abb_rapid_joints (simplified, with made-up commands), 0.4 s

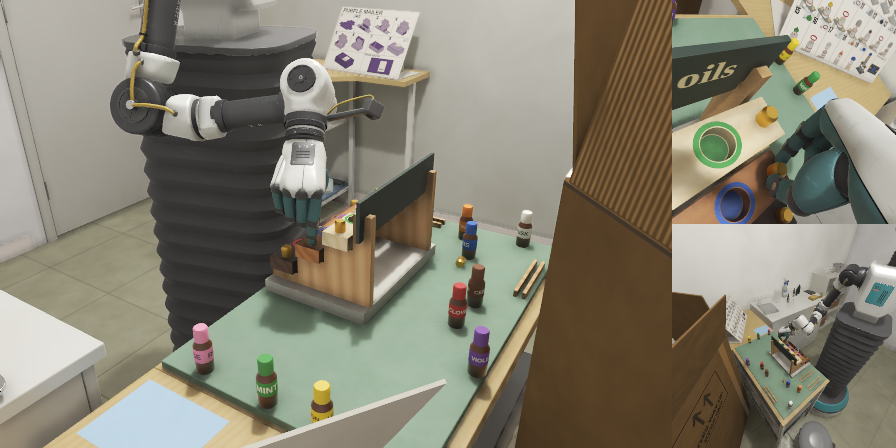R joints -13 21 114 -17 -94 80, 312 -416 126, 0 0 -100, 24 -97 0, 3, tips 15 35 124, 16 61 125, 7 45 63, -10 43 56, -22 42 51. Torso joints 450. Base. Camera 577 -1140 513, -27 86 -43, 95 30 0
MoveAbsJ [-12.9,20.7,113.5,-16.7,-94.2,80.1], v10, fine, tool0;
g_MoveTo 3.0;
Set_thumb [14.7,34.8,123.9];
Set_index [15.5,60.6,125.0];
Set_middle [6.7,45.0,62.6];
Set_ring [-10.3,42.9,56.2];
Set_little [-21.8,41.8,50.9];
Set_torso [450.1];
Set_base [0.0,0.0,0.0];

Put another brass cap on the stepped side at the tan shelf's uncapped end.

MoveAbsJ [-12.9,20.8,113.4,-16.6,-94.1,80.1], v10, fine, tool0;
g_MoveTo 6.2;
Set_thumb [14.8,31.3,124.1];
Set_index [15.6,63.8,125.1];
Set_middle [6.6,45.2,63.3];
Set_ring [-10.6,42.4,55.7];
Set_little [-21.3,41.1,50.9];
